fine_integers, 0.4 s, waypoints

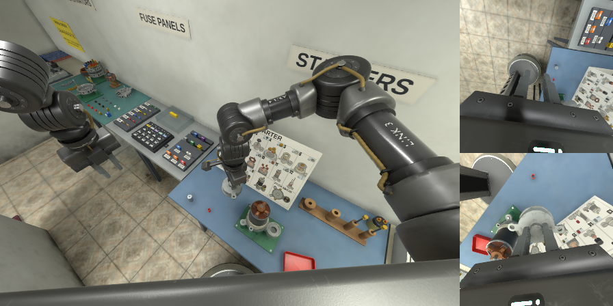R 437 -32 209, 0 1 -100, 94 34 1, 25. L 420 320 356, 0 0 -100, 72 -69 0, 26. Base. Camera 126 -4 776, 62 -4 -78, -6 -100 0
43747,-3227,20866,-17976,-25734,-161,2524,42034,31990,35594,28897,12284,1,2562,0,0,0

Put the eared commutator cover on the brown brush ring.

37358,-9837,25900,-23890,-20320,-4,1739,42020,31995,35586,28897,12289,14,2562,4,0,-4
